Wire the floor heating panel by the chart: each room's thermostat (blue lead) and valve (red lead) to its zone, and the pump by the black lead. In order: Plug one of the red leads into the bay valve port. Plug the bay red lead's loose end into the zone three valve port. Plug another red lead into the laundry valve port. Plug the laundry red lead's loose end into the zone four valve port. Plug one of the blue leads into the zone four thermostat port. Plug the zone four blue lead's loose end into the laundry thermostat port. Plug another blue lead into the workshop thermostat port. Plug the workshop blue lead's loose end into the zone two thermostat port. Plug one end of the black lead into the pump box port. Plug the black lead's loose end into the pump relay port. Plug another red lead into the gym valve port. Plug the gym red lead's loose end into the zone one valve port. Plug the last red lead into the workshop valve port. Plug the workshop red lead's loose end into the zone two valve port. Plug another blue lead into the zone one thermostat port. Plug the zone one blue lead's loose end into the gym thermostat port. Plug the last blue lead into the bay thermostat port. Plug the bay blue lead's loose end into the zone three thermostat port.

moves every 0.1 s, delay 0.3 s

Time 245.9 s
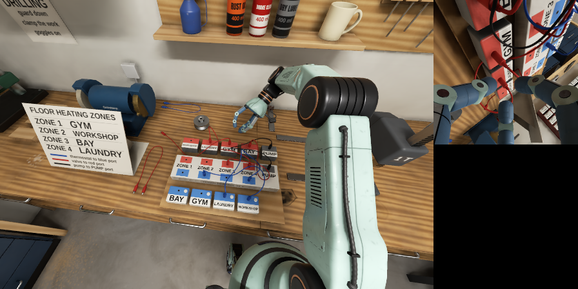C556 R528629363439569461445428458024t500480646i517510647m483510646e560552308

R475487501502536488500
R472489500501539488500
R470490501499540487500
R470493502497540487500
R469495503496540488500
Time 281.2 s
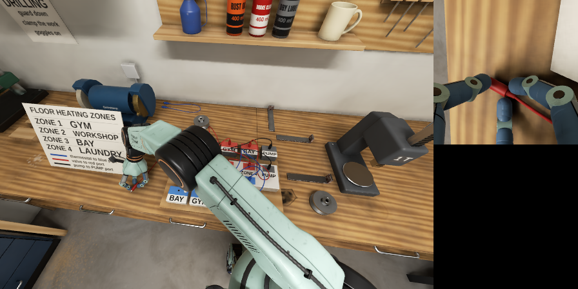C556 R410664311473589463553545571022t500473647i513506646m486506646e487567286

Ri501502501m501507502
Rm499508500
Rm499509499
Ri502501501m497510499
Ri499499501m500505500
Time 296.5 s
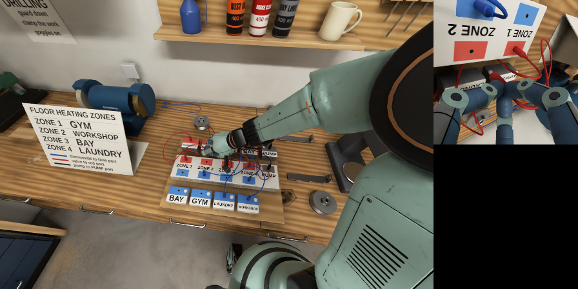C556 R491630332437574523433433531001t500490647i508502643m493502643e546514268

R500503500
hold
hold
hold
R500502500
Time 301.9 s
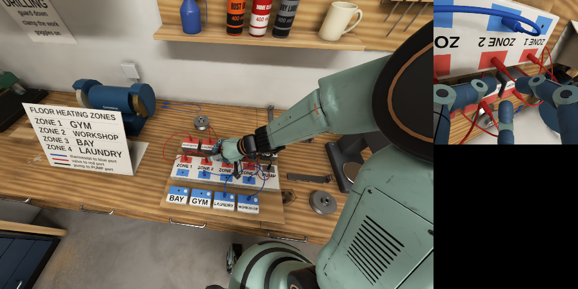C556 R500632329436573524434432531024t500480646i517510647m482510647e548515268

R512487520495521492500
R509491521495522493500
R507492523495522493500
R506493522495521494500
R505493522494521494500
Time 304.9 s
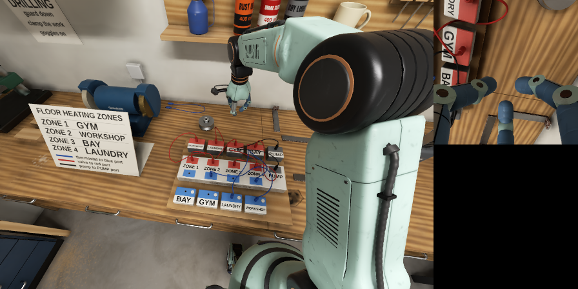C556 R523613373504599510537489592024t500480646i517510647m482510647e542527286

B501533500
B500535500
B500536501
B500537501
B500538501
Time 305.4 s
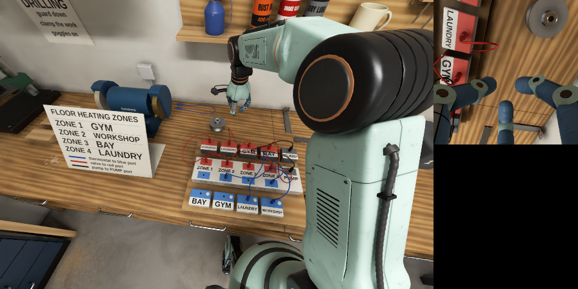C556 R523613373504599510537489592024t500480646i517510647m482510647e543527285

B500539500
B500539500
B500539501
B501538501
B501538501
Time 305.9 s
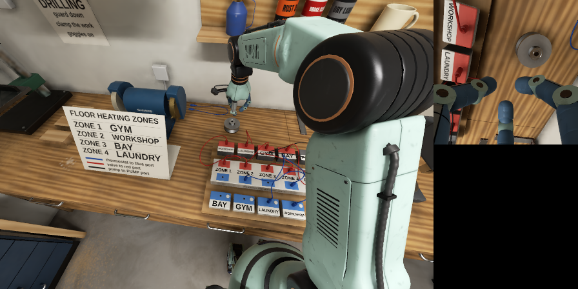C556 R523613373504599510537489592024t500480646i517510647m482510647e543527286

B500536500
B500534500
B500532500
B500530501
B500528501
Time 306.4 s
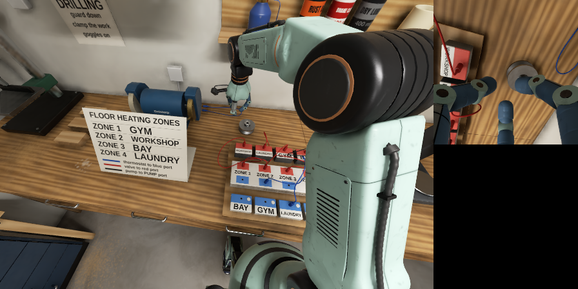C556 R523613373504599510537489592024t500480646i517510647m482510647e543527285

B500525500
B500522500
B500519500
B500515501
B500511500
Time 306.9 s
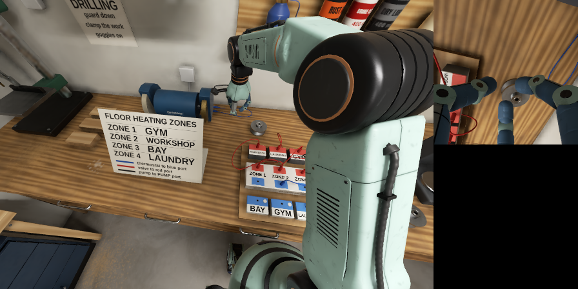C556 R523613373504599510537489592024t500480646i517510647m482510647e543527286

B501508500
hold
hold
hold
hold
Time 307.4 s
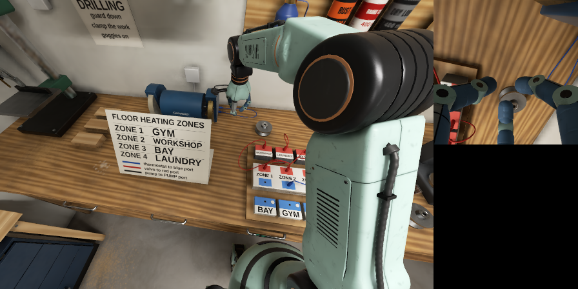C555 R523613373504599510537489592024t500480646i517510647m482510647e541527286

hold
hold
hold
hold
R501503503500504501500
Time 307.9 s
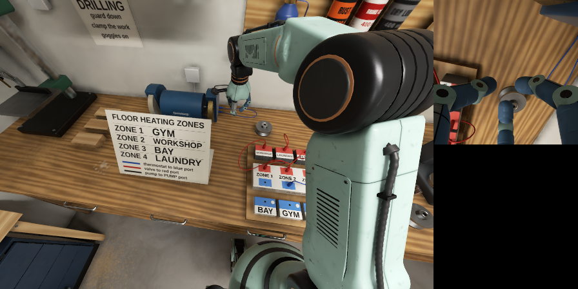C556 R523613373504599510537489592024t500480646i517510647m482510647e541527286

R502506508499508503500
R503511515498514506500
R505515521498521508500
R507521528499529511500
R508525533500534513500
R508527535502535514500
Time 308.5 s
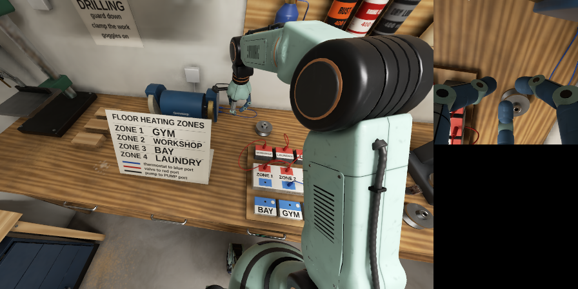C555 R523615377500600508548492587024t500480646i517510647m482510647e542530290

R508527536504536514500
R506526535503536513500
R502525535502536514500
R497522533500534515500
R492519532497533516500
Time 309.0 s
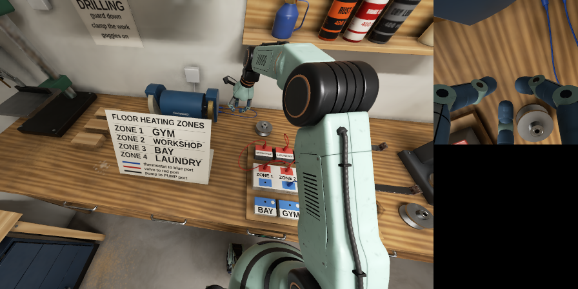C556 R527628394483598514589509544024t500480646i517510647m482510647e547543302

R487516530495531519500
R483515528495529522500
R484516524496526521500
R486518520498523518500
R489517515500518514500
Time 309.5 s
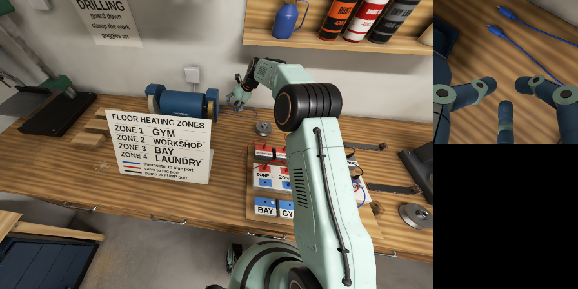C556 R524640412468591525591537483024t500480646i517510647m482510647e549560312

R493515510501512510500
R496512505501506505500
R499508501
R499505500500501501500
R500502500
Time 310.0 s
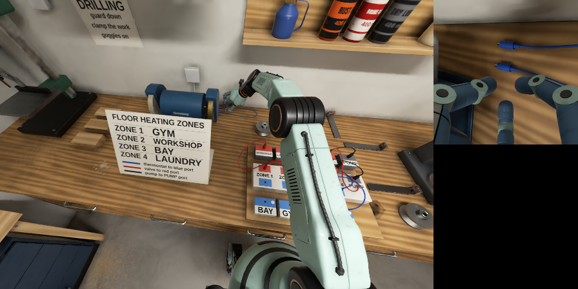C556 R517648422453581536564559451024t500480646i517510647m482510647e550570316

hold
hold
Rt500494500
hold
hold
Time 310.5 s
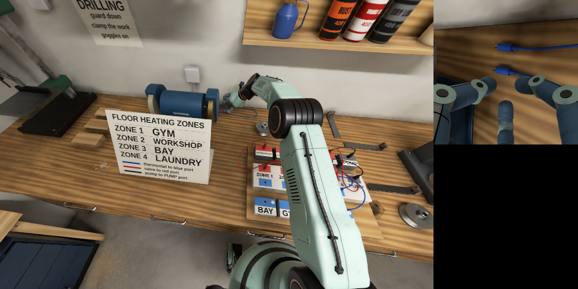C556 R517650422453580537562560450024t500480646i517510647m482510647e550571317

Rt500498500
hold
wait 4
R497504503
R493509506500499499500
R488516509
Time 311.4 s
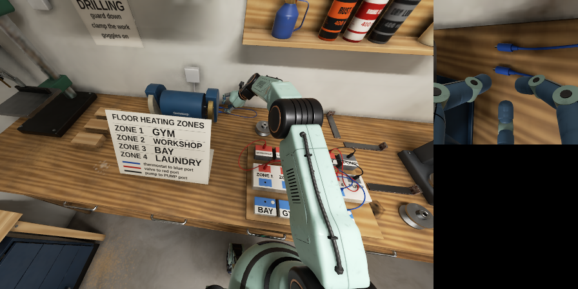C556 R517650422453580537562560450028t500474646i517510647m482510647e550571317

R485520512501498500500
R487522510
R493519507
R497515504
R498512502
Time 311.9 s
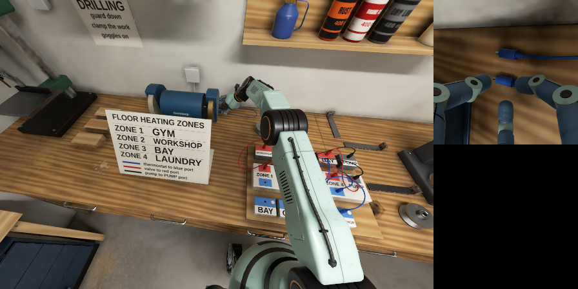C556 R511658426453580536564560452028t500474646i517510647m482510647e548582319

R499507501
R500504500
R500504500
hold
Ri501502501m499503501
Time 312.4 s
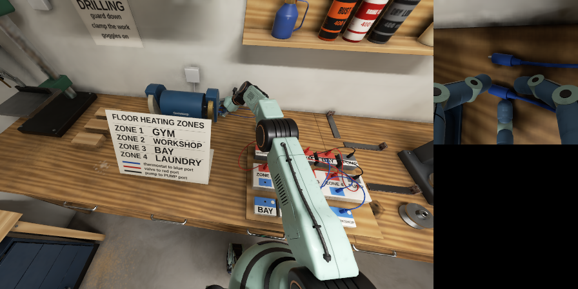C555 R510663428452580537564560452027t500474646i517509646m483508646e547593321

hold
hold
R499504500
hold
R499505500
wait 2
Ri491497500m509497500
Ri485493493m515494494
Rm513495494
Ri495498497m505499498
Ri495501499m504502500
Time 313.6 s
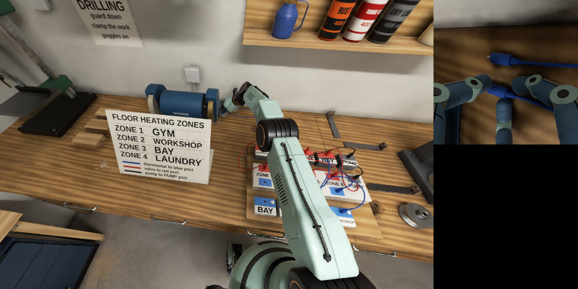C555 R510664428452580537564560452021t500474646i513506646m486505646e547593321

Rm505501499
Ri493500498m505500499
hold
hold
R500495500
